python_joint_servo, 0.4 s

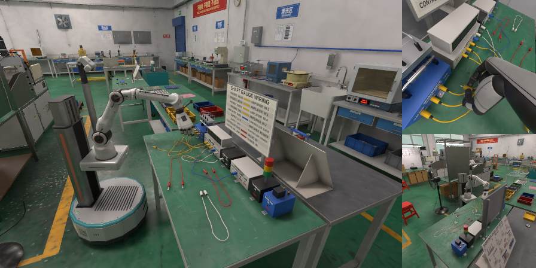R joints -1 23 76 -33 72 57, 749 4 892, 11 40 -91, 41 -85 -32, 0, tips 25 52 154, 26 79 156, 9 64 89, -14 61 79, -31 60 72. Torso joints 295. Base. Camera 807 -1428 1554, 2 91 -42, 100 -2 0
arm.servo_j([-0.015, 0.401, 1.333, -0.584, 1.262, 0.998])
arm.gripper.move(0.000)
arm.move_thumb(0.025, 0.052, 0.154)
arm.move_index(0.026, 0.079, 0.156)
arm.move_middle(0.009, 0.064, 0.089)
arm.move_ring(-0.014, 0.061, 0.079)
arm.move_little(-0.031, 0.060, 0.072)
torso.move(0.295)
base.move(0.000, 0.000, 0.000)

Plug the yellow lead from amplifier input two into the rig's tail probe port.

arm.servo_j([-0.032, 0.546, 1.209, -0.605, 1.296, 1.152])
arm.move_thumb(0.027, 0.064, 0.149)
arm.move_index(0.028, 0.068, 0.150)
arm.move_ring(-0.015, 0.061, 0.080)
arm.move_little(-0.030, 0.059, 0.073)
